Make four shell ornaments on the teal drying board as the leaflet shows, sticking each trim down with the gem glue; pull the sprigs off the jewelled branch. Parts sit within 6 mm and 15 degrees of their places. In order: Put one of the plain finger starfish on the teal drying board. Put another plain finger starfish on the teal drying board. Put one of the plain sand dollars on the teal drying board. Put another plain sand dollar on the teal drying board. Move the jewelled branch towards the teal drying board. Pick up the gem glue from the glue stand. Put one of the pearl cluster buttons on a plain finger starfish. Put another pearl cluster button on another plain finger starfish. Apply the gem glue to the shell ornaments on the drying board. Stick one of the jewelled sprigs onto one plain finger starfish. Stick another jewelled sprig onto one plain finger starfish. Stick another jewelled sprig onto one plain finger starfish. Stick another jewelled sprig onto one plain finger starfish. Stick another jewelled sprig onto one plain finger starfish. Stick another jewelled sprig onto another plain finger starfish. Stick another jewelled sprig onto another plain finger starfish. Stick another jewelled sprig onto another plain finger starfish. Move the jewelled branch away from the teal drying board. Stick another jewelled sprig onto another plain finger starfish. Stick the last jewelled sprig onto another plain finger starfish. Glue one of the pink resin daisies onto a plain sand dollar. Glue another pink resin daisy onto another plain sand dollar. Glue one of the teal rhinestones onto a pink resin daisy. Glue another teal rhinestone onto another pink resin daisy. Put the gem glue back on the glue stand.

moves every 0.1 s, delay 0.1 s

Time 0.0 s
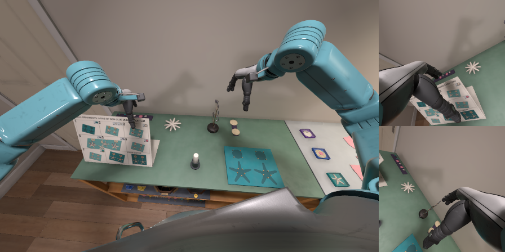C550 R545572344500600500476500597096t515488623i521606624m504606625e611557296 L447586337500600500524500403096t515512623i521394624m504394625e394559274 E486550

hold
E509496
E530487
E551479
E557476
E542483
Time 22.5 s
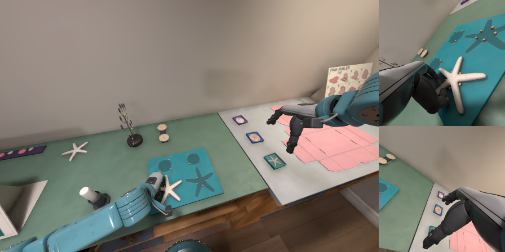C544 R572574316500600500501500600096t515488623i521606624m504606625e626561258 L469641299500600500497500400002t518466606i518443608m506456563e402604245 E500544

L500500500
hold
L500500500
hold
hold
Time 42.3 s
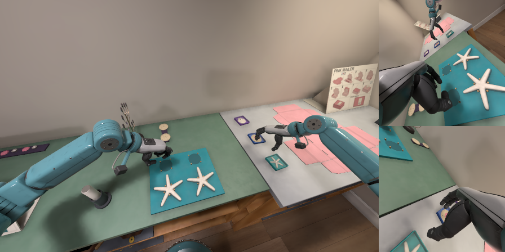C544 R595624347500600500442500582070t515505624i521589625m504589625e619576257 L471612316500600500413500451013t518473607i518433607m507457574e391582269 E500544

B498490538
B497488546
B497487553
B497485560
B496483565
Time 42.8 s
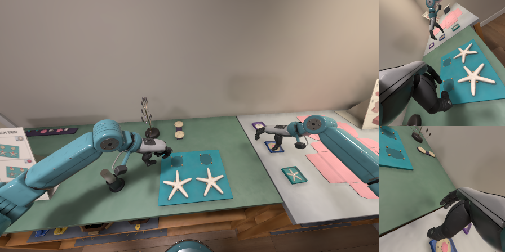C544 R595624347500600500442500582070t515505624i521589625m504589625e619576256 L471612316500600500413500451013t518473607i518433607m507457574e391582271 E500544

B496482570
B496482574
B496481576
B496480578
B496480578
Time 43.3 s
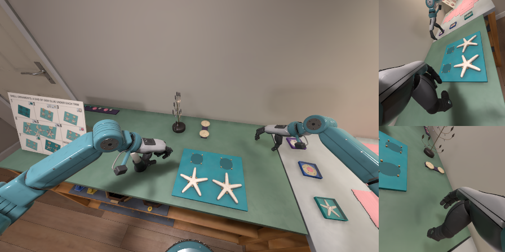C544 R595624347500600500442500582070t515505624i521589625m504589625e619576258 L471612316500600500413500451013t518473607i518433607m507457574e391582268 E500544

L500500500 B495481578
B495481576
B496481573
B497482569
B497484564
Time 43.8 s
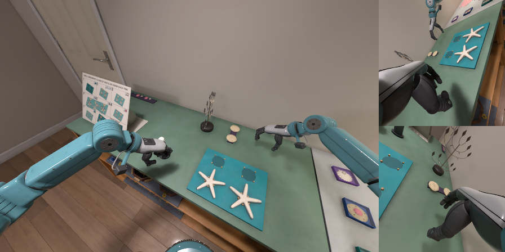C544 R595624347500600500442500582070t515505624i521589625m504589625e619576255 L471612316500600500413500451013t518473607i518433607m507457574e391582272 E500544

B496486558
B497487552
B497489545
B498491536
B498493528
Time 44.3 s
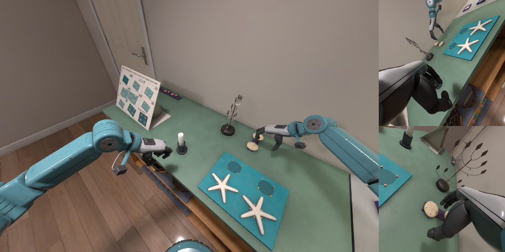C544 R595624347500600500442500582070t515505624i521589625m504589625e619576257 L471612316500600500413500451013t518473607i518433607m507457574e391582270 E500544

B499495519
B499498510
hold
hold
hold
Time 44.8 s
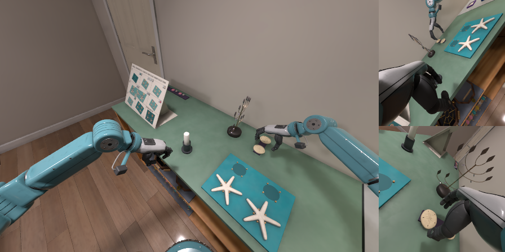C544 R595624347500600500442500582070t515505624i521589625m504589625e619576258 L471612316500600500413500451013t518473607i518433607m507457574e391582268 E500544

hold
R498506502
R496512503
R496514503
R498513502
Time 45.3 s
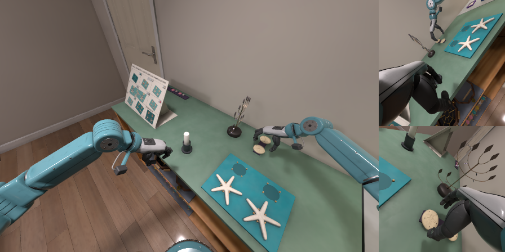C544 R594628348500600500442500582070t515505624i521589625m504589625e617578259 L471612316500600500413500451013t518473607i518433607m507457574e391582268 E500544

R499508501
R500504500
hold
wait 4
R500501500
R500503500
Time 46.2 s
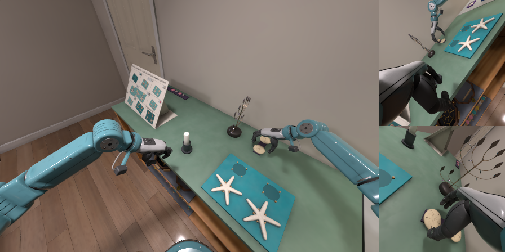C544 R594631348500600500442500582070t515505624i521589625m504589625e616579259 L471612316500600500413500451013t518473607i518433607m507457574e391582268 E500544

R500506500
R499506500
R499506500
R500505500
R500505500
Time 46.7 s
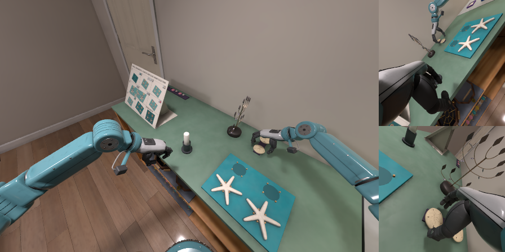C544 R594633348500600500442500582070t515505624i521589625m504589625e615580259 L471612316500600500413500451013t518473607i518433607m507457574e391582268 E500544

R500506501
R500506501
R500505500
R500505500
R500506500
